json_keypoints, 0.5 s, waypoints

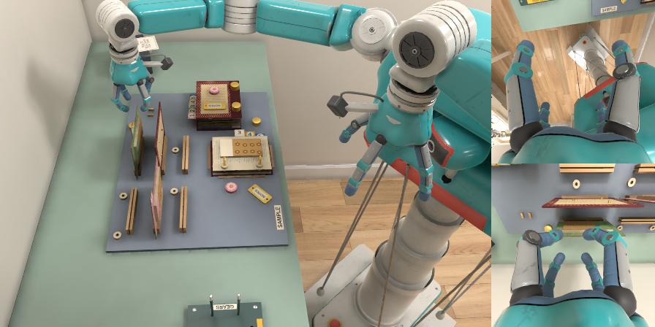R 451 -622 179, -1 1 -100, 99 12 -1, 43, tips 0 -29 123, 28 0 123, 0 28 123, -29 0 123. L 352 -36 397, 0 0 -100, 0 -100 0, 126, tips 0 73 123, 73 0 123, 0 -73 123, -73 0 123. Base. Camera 802 143 883, -45 -48 -75, -75 66 3
{"right": {"points": [451.6, -623.8, 299.1, 419.2, -626.3, 179.4, 482.0, -618.5, 178.9], "thumb": [0.0, -28.5, 123.0], "index": [28.4, 0.0, 123.3], "middle": [0.0, 28.3, 123.0], "ring": [-28.5, 0.0, 123.3]}, "left": {"points": [352.6, -35.4, 516.8, 352.4, -108.6, 396.9, 352.3, 37.5, 396.7], "thumb": [0.0, 72.7, 123.1], "index": [72.8, 0.0, 123.1], "middle": [0.0, -72.8, 123.1], "ring": [-72.8, 0.0, 123.1]}, "base": [0.0, 0.0, 0.000]}

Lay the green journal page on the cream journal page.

{"right": {"points": [455.7, -625.4, 225.9, 424.0, -628.6, 105.9, 487.2, -620.2, 105.9], "thumb": [0.0, -28.3, 123.1], "index": [28.9, 0.0, 123.6], "middle": [0.0, 28.3, 123.5], "ring": [-29.3, 0.0, 122.6]}, "left": {"points": [352.6, -35.4, 516.7, 352.4, -108.5, 396.8, 352.4, 37.6, 396.6]}, "base": [0.3, 0.0, 0.000]}
